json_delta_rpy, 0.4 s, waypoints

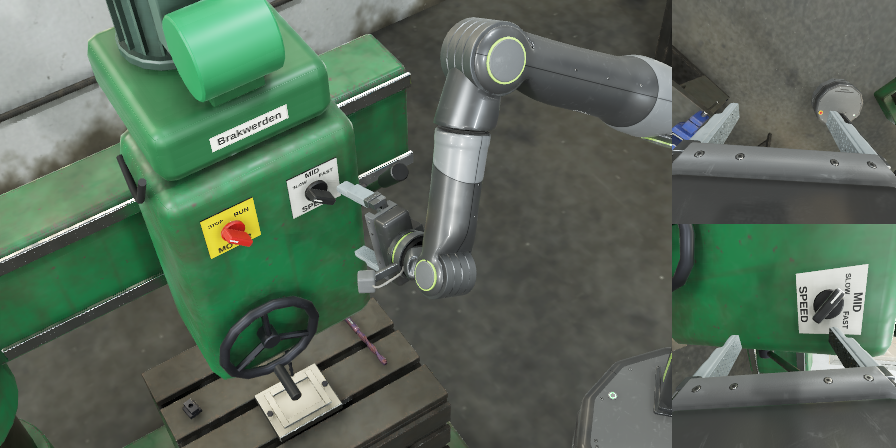R 284 -670 1223, -57 -76 -31, -23 -22 95, 110. L 471 641 1397, 0 0 -100, 0 -100 0, 110. Camera 1162 -374 2307, -61 -23 -76, -26 96 -8

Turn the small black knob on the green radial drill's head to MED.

{"right": {"position": {"x": 1.1, "y": -9.5, "z": -9.7}, "rotation": {"roll": 0.0, "pitch": 0.0, "yaw": 0.1}}, "left": {"position": {"x": 0.3, "y": 0.1, "z": -0.2}, "rotation": {"roll": 0.0, "pitch": -0.1, "yaw": 0.0}}}
